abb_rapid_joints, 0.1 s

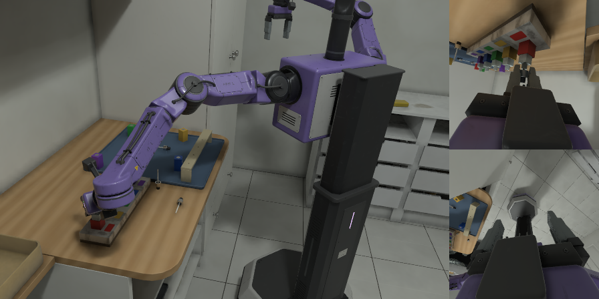R joints 132 29 80 85 78 131 -171, 464 -102 418, 0 0 -100, 0 -100 0, 94. L joints 157 81 -115 52 131 -117 87, 48 804 102, 72 3 -69, -4 100 0, 19. Torso joints 736. Base. Camera -778 986 704, 73 -51 -46, -54 -84 6
T_ROB_R: MoveAbsJ [132.1,28.6,80.4,84.7,78.0,131.5,-170.5], vmax, fine, tool0;
T_ROB_R: g_MoveTo 94.0;
T_ROB_L: MoveAbsJ [156.7,81.2,-115.4,51.6,131.1,-116.7,87.2], vmax, fine, tool0;
T_ROB_L: g_MoveTo 18.9;
Set_torso [735.8];
Set_base [0.0,0.0,0.0];

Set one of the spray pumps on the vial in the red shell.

T_ROB_L: MoveAbsJ [156.6,82.2,-115.0,50.9,130.7,-115.8,86.5], vmax, fine, tool0;
T_ROB_L: g_MoveTo 12.8;
